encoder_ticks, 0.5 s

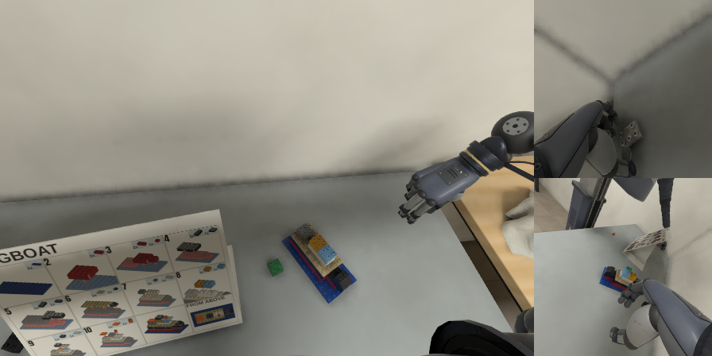R joints 42 88 -58 105 123 -75 -95, 355 -387 173, 0 0 -100, -19 98 0, 43, tips 15 18 125, 24 75 125, 6 76 126, -10 40 66, -21 39 59. L joints 33 73 -67 49 107 -19 -20, 449 726 10, -3 11 -99, -95 -32 0, 26, tips 16 -19 107, 17 -75 107, 6 -44 74, -10 -40 66, -22 -39 60. Torso joints 722. Base. Camera 124 -10 666, 60 -8 -79, -13 -99 0
2530,3050,1387,3237,3447,1198,968,43,15,18,125,24,75,125,6,76,126,-10,40,66,-21,39,59,2423,2883,1289,2611,3268,1834,1825,26,16,-19,107,17,-75,107,6,-44,74,-10,-40,66,-22,-39,60,722,0,0,2048

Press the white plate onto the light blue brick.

2530,3050,1387,3237,3447,1198,968,43,15,18,125,24,75,125,6,76,126,-10,39,66,-21,39,59,2423,2865,1289,2588,3263,1834,1824,26,16,-19,107,17,-75,107,6,-44,75,-10,-40,66,-21,-39,60,722,0,0,2048
